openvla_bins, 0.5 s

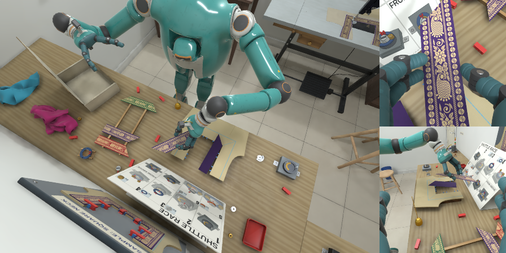R -330 -284 683, 80 60 -9, -59 73 -34, 126, tips 0 -75 146, 12 74 147, -12 74 147. L -46 57 727, -59 53 61, -31 -85 43, 41, tips 0 30 145, 12 -26 146, -12 -30 147. Base. Camera 858, 0 -41 -91

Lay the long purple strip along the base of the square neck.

128 128 128 128 128 128 255 128 128 128 128 128 128 128 128 128 201 180 97 132 102 79 53 128 128 128 128 128 128 128 128 128 128 128 128
